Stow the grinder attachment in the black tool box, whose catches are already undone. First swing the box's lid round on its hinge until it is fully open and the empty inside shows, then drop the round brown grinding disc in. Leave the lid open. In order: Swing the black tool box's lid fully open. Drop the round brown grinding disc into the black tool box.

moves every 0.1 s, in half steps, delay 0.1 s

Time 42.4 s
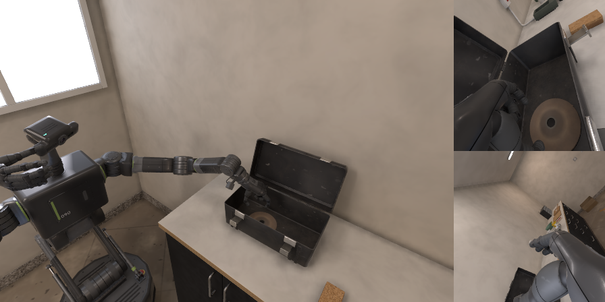C532 R377590387578489561561494421096t515488623i521606624m504606625r487607622l472604602e308650324 L534686445516599495404516524043t514492620i515413621m506456574r490460566l479461560e447675498

L454420491495500481500t501501500e496490534
L435434485495500481500
L419450481496500483500
L415462480496500483500
L421468480496500484500
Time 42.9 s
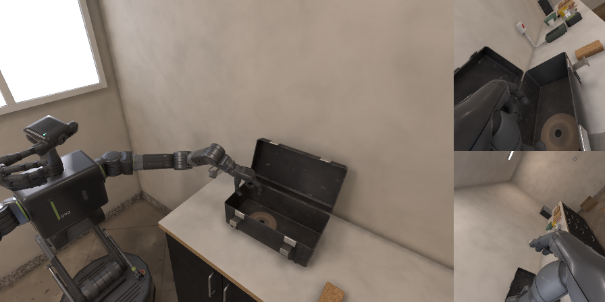C532 R377590387578489561561494421096t515488623i521606624m504606625r487607622l472604602e308650324 L523670442530595492408531523044t515494620i515413621m506456574r490460566l479461560e446674506

L436476483497500488500
L456484488498500492500
hold
L492496500
L498498500
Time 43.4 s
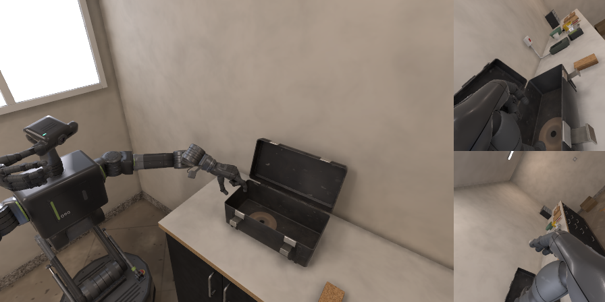C532 R377590387578489561561494421096t515488623i521606624m504606625r487607622l472604602e308650324 L509665438540591490412541522044t515494620i515413621m506456574r490460566l479461560e445676510

hold
hold
hold
hold
hold
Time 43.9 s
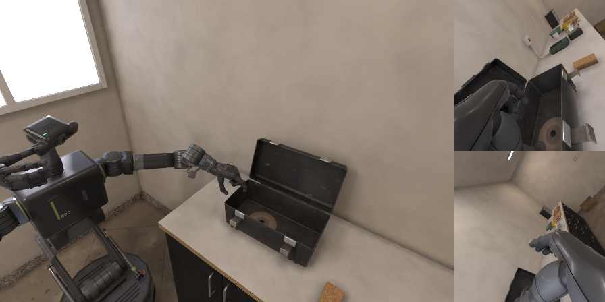C532 R377590387578489561561494421096t515488623i521606624m504606625r487607622l472604602e308650324 L509665438539591490411541522044t515494620i515413621m506456574r490460566l479461560e445676510

hold
hold
